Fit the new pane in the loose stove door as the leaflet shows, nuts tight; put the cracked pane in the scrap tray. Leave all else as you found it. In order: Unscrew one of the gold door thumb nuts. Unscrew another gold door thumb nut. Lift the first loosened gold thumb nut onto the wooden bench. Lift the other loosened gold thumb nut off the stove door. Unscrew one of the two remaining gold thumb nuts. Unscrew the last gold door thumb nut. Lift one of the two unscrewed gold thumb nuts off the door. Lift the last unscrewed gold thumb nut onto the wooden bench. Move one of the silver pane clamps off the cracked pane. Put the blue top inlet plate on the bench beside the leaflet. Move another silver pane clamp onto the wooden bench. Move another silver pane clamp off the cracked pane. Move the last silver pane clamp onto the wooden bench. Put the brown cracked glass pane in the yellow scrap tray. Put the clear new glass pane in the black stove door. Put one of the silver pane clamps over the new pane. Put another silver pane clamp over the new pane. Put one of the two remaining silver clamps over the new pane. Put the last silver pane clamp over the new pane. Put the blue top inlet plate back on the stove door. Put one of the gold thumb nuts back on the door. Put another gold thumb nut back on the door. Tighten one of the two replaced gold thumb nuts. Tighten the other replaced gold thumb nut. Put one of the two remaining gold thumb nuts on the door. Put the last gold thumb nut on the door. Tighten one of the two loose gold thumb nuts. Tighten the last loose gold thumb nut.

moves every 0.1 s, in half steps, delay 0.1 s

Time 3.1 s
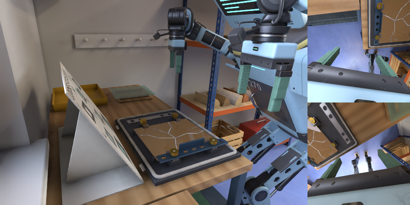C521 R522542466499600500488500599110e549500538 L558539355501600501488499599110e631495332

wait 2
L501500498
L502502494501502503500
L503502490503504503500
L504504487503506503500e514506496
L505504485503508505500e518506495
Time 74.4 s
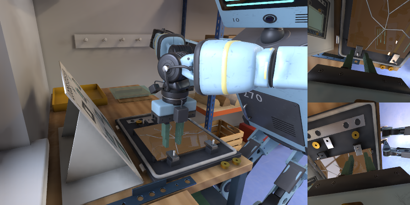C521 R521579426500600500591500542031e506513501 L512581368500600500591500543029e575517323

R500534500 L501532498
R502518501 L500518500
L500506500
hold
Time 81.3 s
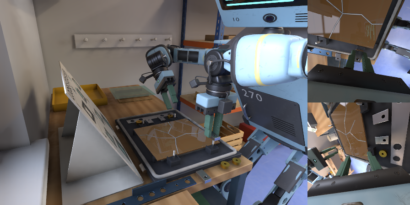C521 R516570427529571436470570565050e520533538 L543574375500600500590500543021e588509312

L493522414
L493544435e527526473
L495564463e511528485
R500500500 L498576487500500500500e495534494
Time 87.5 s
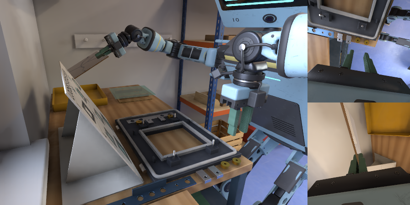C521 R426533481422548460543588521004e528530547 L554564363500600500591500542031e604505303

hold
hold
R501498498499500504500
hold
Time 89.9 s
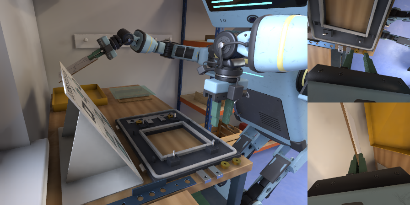C521 R414534498420547462543588520004e519530563 L545564378500600500591500541031e592505319

B504464496
B504463496
B504463496
B504463496
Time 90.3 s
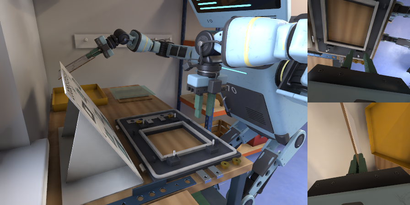C521 R406535516420547463543588519004e512530578 L535564395500600500592500540031e583505333

B504465496
B503467496
B503469496
B503472497
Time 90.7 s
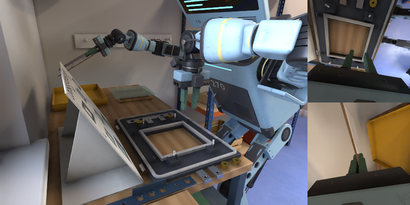C521 R400535530419547464543588518004e506530592 L527564407500600500592500539031e574505347

B503475498
B502479498
B502484498
B501489498
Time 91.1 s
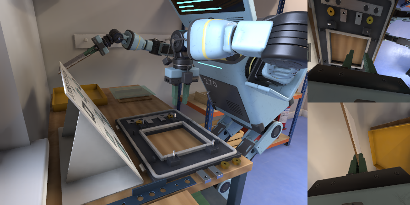C521 R395535541419547465543588518004e502530601 L522564417500600500592500538031e568505355

B501494499
hold
hold
hold
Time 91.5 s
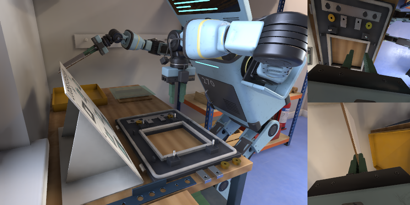C521 R394535543419547465543588518004e501530603 L520564419500600500593500538031e567505356

hold
hold
R506514475
R512532447499498502500
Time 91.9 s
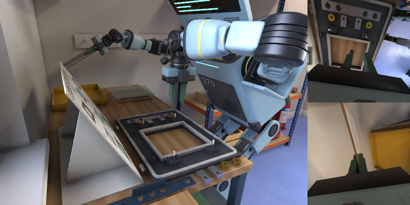C521 R394535543419547465543588518004e501530602 L520564419500600500593500538031e567505356

R515548425499496502500
R517554419499496502500
R518558414499496502500
R518556414497496501500
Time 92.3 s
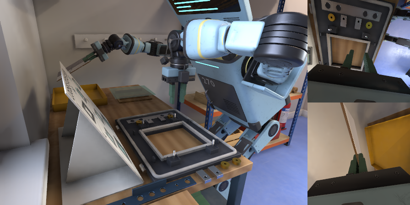C521 R397546526419547464543588519004e496534598 L520564419500600500593500538031e567505356

R516558421497496501500
R511560436e477516472
R504564459499498502500
R498564479
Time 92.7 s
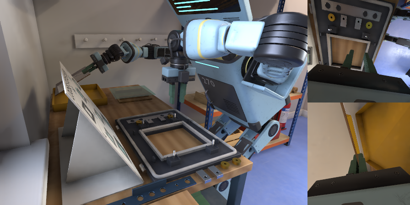C521 R399560511420547462543588519004e492538592 L520564419500600500593500538031e567506356

R495560494
R495548496
R489528495
R485512493500500500516
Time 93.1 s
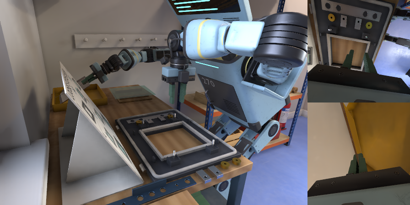C521 R397572508420545462541589519004e491542590 L520564419500600500593500538031e567506356

R490506497
R496506499501500496524
R500510500505502489500
R503518503510502480514
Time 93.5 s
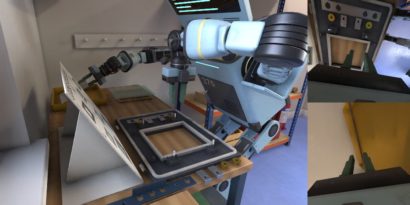C521 R396573508422550463545587521032e489542588 L520564419500600500593500538031e567506356

R504524501513500473500
R505530504513500471503
R511532504514500469500
R515536507514500469500
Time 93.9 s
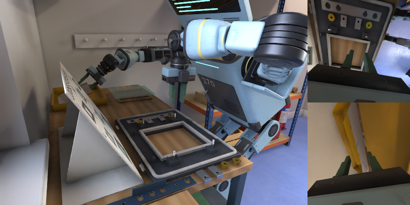C521 R397579509432566468560575528050e486539584 L521564419500600500593500538031e567506356

R519530508513498473500
R520528508512500474500
R517520507510500480500
R513514506507500485500e496488492
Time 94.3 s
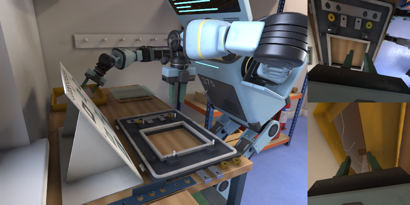C521 R401586510447581474573559534050e484539580 L520564419500600500593500538031e567506356

R511508505e497490497
R509506505e503498505
R509506505
R511506505
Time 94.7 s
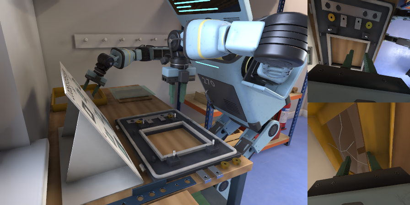C521 R403587511450583475575555535049e484537580 L521564419500600500593500538031e567505356

R513506506
R514502509
R512492508
R509482505
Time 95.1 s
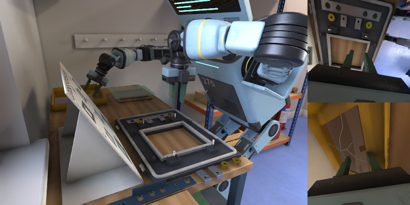C521 R406586512451584476576555535049e485537583 L521564419500600500593500538031e567506356

R504482501
hold
hold
hold
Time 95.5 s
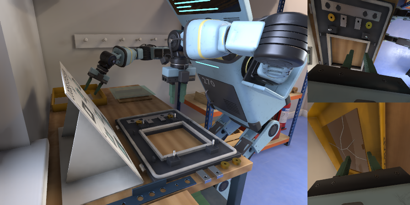C521 R406584513451584476576555535049e486536583 L521564419500600500593500538031e567505356

hold
hold
R500502500
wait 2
R501500498
hold
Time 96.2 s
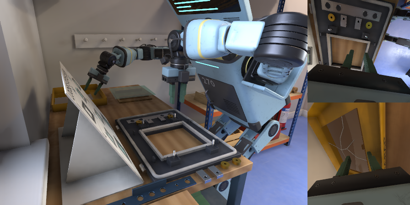C521 R406584512451584476576555535049e486537583 L521564419500600500593500538031e567505356

R500498500 L498500506502498501507
R502492501 L494498534510484503500
R501486503 L488496567521468507512
R501484503 L481494601533454508500e471498518
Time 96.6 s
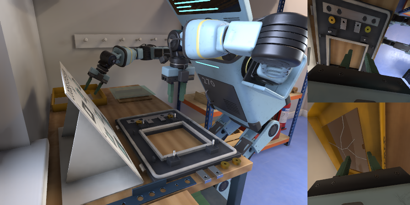C521 R406583512451584476576555535049e486536583 L519564426497600507587499549050e565506358

R501484503 L475492620542444507511e465496527
R504484501 L474492630546442502500e460498529
R504484501 L475490635549442498512
R504480501 L473488634552442495500
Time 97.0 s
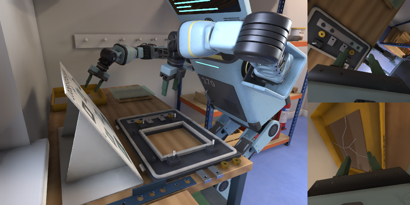C521 R407579513451584476576555535049e486535584 L514562453486593535560480578073e556505365

R504482501 L474488632553444491511e453510538
R503482503 L472488630555448486500e453506544
R503482503 L467486626556452482511
R502486501 L457486619557454480500
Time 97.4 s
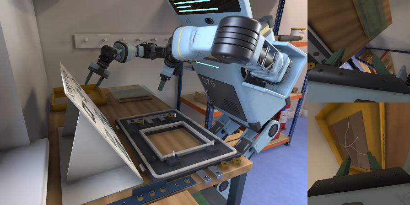C521 R408575514451584476576555535049e486534585 L508559481476576560523444580095e545507375

L445488609555458477509
R502500501 L425490592553464477500e453558544
Re501504503 L412492573549470477504e458568541
R502504501 L422508549539480483500e469568532
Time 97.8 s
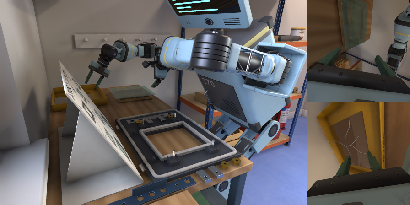C521 R408575514451584476576555535049e486534585 L493557502469555578490417555108e534519385

L445520529526488489500
L471520512512492495500
R500502500
hold
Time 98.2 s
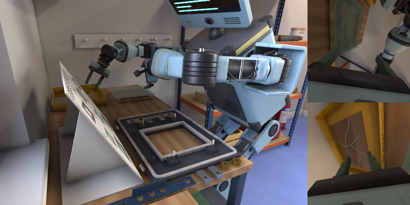C521 R408575513451584476576555535049e487534585 L486560506467547582483412544108e532526388

hold
L498500499
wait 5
L499500497
hold
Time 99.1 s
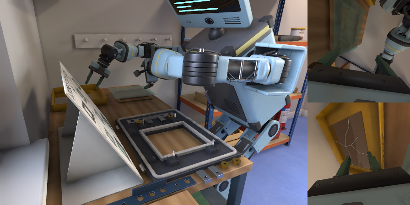C521 R408575513451584476576555535049e487534585 L486560506467547582483412544108e532526388

hold
hold
L483516501
L466532500501502498500
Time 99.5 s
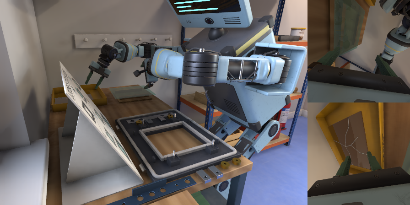C521 R408575513451584476576555535049e487534585 L484561505467547582483412544108e531527389

L452544500
L448546500
L461552503
L477550507
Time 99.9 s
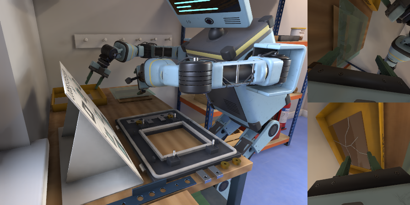C521 R408575513451584476576555535049e487534585 L474573506468547582483412544108e529536393

L486538512
L490522518e494512519
L491512522e490500526
L491506522
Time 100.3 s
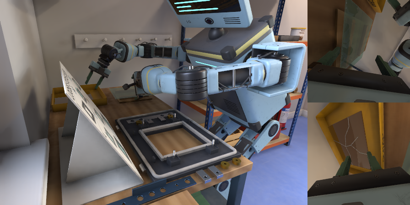C521 R408575513451584476576555535049e487534585 L472577510468547582483412544108e528540397

L494498513504500501500
L499490504506500502500
L501480498511500505500
L501474496513500506500
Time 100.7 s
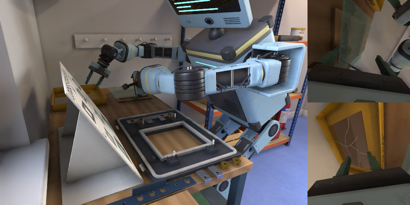C521 R408575513451584476576555535049e487534585 L472575511467543584484410540108e528541398

L501482496
L500492500504500501500
hold
L500500500500500500460
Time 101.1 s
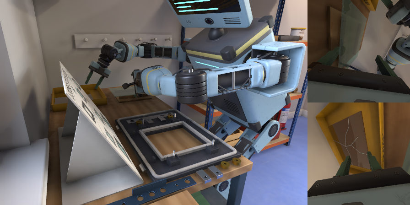C521 R408575513451584476576555535049e487534585 L472573511467539586485408536108e528542396

L500498500500500500460
L500500500500500500460
L500500500500500500460
L500500500500500500460
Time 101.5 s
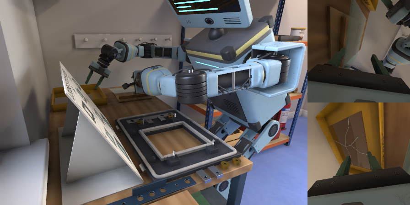C521 R408575513451584476576555535049e487534585 L472573511467539586485408536064e528542396

L500500500500500500460
L500500500500500500460
L500500500500500500465
hold
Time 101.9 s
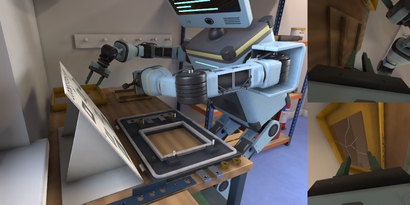C521 R408575513451584476576555535049e487534585 L472573511467539586485408536006e528543396

hold
hold
hold
R500494500502500501496 L501474498
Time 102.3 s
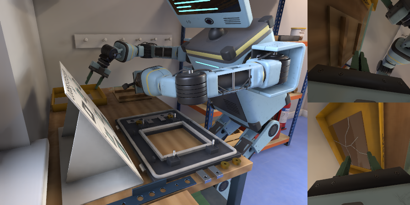C521 R408575513451584476576555535049e487534585 L472573511466538586485408535003e529543396

R500490500502500501491 L502448492
R500486500500500500500 L509430469499500502500e511454466
R502488501500500500495 L519432439e522464442
R501488498 L522436415e537476421
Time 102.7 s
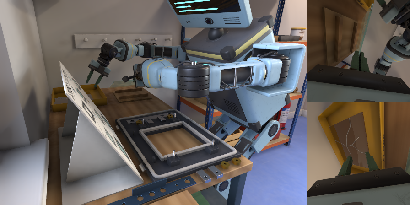C521 R408573514451584476576555536035e486533585 L474560501467541585485409538003e531534390

R501488498500500500495 L526440403502498501500
R500486500 L527440399
R501490503 L528442402502500501500
R500494500 L524452417
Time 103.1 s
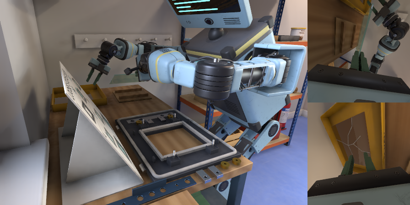C521 R408570514451584476576555536030e486532585 L480548480467543584484410540003e541531372

L516462436e541496454
R500500500 L509478465504498501500e525496474
hold
L499498502
